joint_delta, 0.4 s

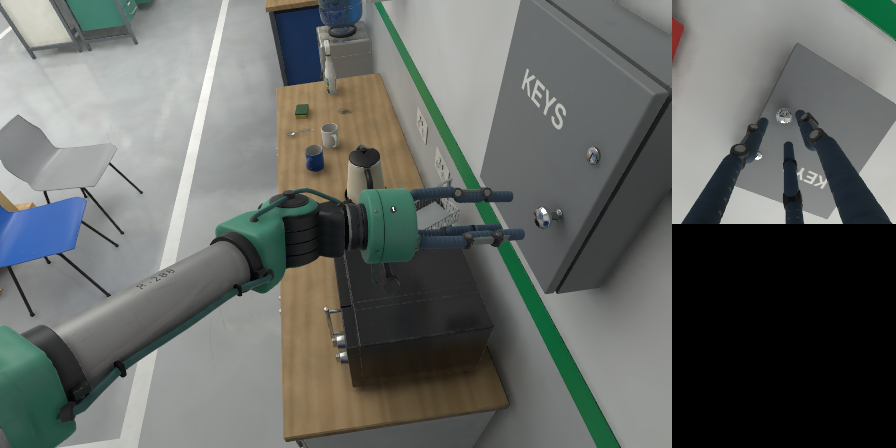R joints -52 -22 53 82 -98 51 42, 673 444 1604, 99 0 -15, -14 33 -93, 50. Torso joints 292. Camera 437 89 2034, 1 68 -74, 99 -11 -9

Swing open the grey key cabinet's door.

R500503507495490504517500
